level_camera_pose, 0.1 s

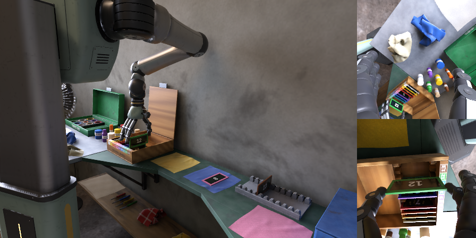R -184 340 1038, 0 100 1, -71 1 -70, 103, tips 0 -63 145, 23 79 145, 0 58 147, -23 78 145. L -602 151 1178, 0 100 -1, 8 1 100, 126, tips 0 76 145, 23 -74 147, 0 -74 147, -23 -74 147. Base. Camera 454, 1 24 97, 100 -2 0
R454585510500600501429501430103t500500500i500500500m500500500r500500500 L350538544500600499508501600126t500500500i500500500m500500500r500500500 B500500500

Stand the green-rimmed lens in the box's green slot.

R454587510500600501429501430088t500509502m500485501
